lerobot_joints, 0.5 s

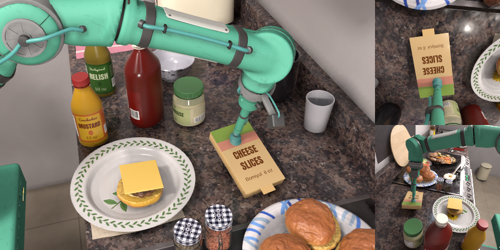R joints 6 34 10 67 -7 89 -142, 689 33 43, -4 33 -94, -97 -22 -3, 40. Torso joints 506. Camera 415 -636 704, 18 74 -65, 97 -26 -2
{"j1.pos": 6.1, "j2.pos": 33.6, "j3.pos": 10.2, "j4.pos": 66.8, "j5.pos": -6.8, "j6.pos": 89.5, "j7.pos": -141.5, "grip.pos": 100, "t1.pos": 505.5}

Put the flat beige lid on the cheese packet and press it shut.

{"j1.pos": 7.7, "j2.pos": 37.4, "j3.pos": 11.1, "j4.pos": 65.6, "j5.pos": -2.5, "j6.pos": 91.5, "j7.pos": -148.1, "grip.pos": 100, "t1.pos": 504.2}
